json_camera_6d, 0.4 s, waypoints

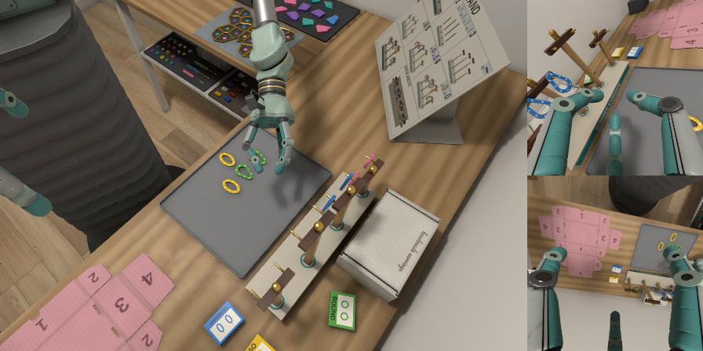R -281 -7 312, 3 51 86, 87 -44 23, 142, tips 0 -82 147, 71 41 147, -71 41 147. L 20 -18 657, 1 100 -8, -100 1 -4, 39, tips 0 28 147, 24 -14 147, -24 -14 147. Base. Camera 690, -3 -52 -86
{"right": {"position": [-0.281, -0.007, 0.312], "rotation": [-0.499, -0.735, 0.460, 0.866, -0.442, 0.234], "gripper": 0.142, "thumb": [0.000, -0.082, 0.147], "index": [0.071, 0.041, 0.147], "middle": [-0.071, 0.041, 0.147]}, "left": {"position": [0.020, -0.018, 0.657], "rotation": [0.035, -0.081, -0.996, -0.999, 0.007, -0.036], "gripper": 0.039, "thumb": [0.000, 0.028, 0.147], "index": [0.024, -0.014, 0.147], "middle": [-0.024, -0.014, 0.147]}, "base": [0.000, 0.000, 0.000]}

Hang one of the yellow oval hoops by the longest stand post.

{"right": {"position": [-0.281, -0.007, 0.312], "rotation": [-0.499, -0.735, 0.459, 0.866, -0.441, 0.234], "gripper": 0.142, "thumb": [0.000, -0.082, 0.147], "index": [0.071, 0.041, 0.147], "middle": [-0.071, 0.041, 0.147]}, "left": {"position": [-0.015, -0.036, 0.687], "rotation": [-0.313, 0.137, -0.940, -0.925, -0.267, 0.270], "gripper": 0.039, "thumb": [0.000, 0.028, 0.147], "index": [0.024, -0.014, 0.147], "middle": [-0.024, -0.014, 0.147]}, "base": [0.000, 0.000, 0.000]}
